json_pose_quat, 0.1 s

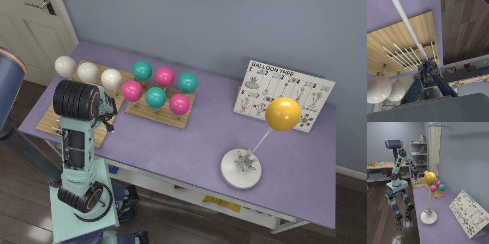R 34 389 148, -49 36 -79, -59 -81 0, 5. Base. Camera 244 -297 1225, 19 45 -87, 95 -31 5
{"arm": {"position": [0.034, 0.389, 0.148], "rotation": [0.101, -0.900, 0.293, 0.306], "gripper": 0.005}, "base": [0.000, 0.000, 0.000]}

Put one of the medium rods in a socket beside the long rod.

{"arm": {"position": [0.079, 0.361, 0.163], "rotation": [0.087, -0.909, 0.294, 0.283], "gripper": 0.000}}
